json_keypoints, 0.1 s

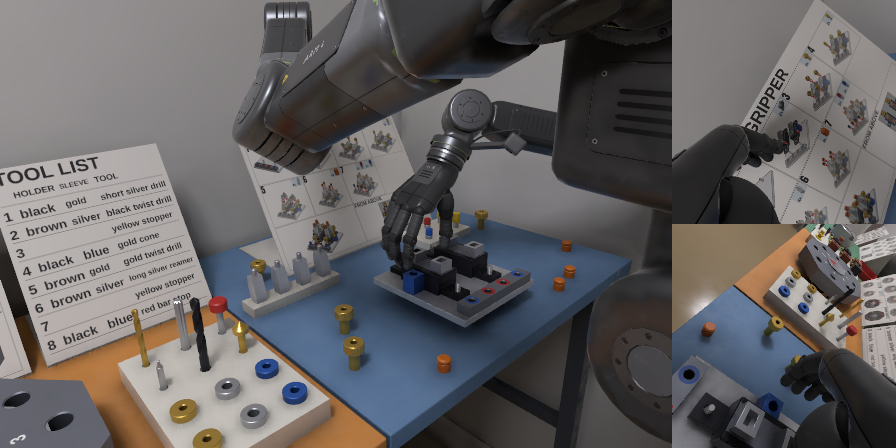R 381 15 105, 2 0 -100, -21 98 -1, 78, tips 15 0 124, 21 93 125, 4 94 126, -13 94 122, -27 94 107. L 660 83 252, 0 0 -100, -91 42 0, 96, tips 15 12 123, 21 -106 124, 4 -106 125, -13 -107 122, -28 -104 102. Base. Camera -187 456 425, 84 -42 -36, -46 -88 -4
{"right": {"points": [377.8, 14.9, 225.2, 390.7, -33.4, 105.6, 370.6, 62.5, 104.9], "thumb": [15.0, 0.5, 124.3], "index": [21.4, 93.3, 125.4], "middle": [4.4, 93.5, 125.7], "ring": [-12.7, 93.5, 121.7], "little": [-27.4, 94.4, 107.2]}, "left": {"points": [659.8, 82.9, 371.9, 607.3, 107.8, 251.9, 712.3, 58.6, 251.8], "thumb": [15.1, 12.0, 123.1], "index": [21.1, -105.7, 124.2], "middle": [4.0, -106.3, 125.3], "ring": [-12.5, -106.9, 121.6], "little": [-28.1, -104.4, 102.2]}, "base": [0.0, 0.0, 0.000]}

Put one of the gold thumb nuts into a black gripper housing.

{"right": {"points": [377.8, 15.5, 234.2, 390.3, -32.7, 114.6, 370.2, 62.9, 113.9], "thumb": [15.1, -0.3, 124.4], "index": [21.4, 93.1, 125.4], "middle": [4.4, 94.2, 125.7], "ring": [-12.6, 93.7, 121.7], "little": [-27.2, 94.6, 107.6]}, "left": {"points": [659.9, 82.9, 371.8, 607.3, 107.9, 251.9, 712.3, 58.7, 251.8], "thumb": [15.0, 11.9, 123.1], "index": [21.1, -105.6, 124.2], "middle": [4.0, -106.2, 125.3], "ring": [-12.6, -106.9, 121.5]}, "base": [0.0, 0.1, 0.000]}
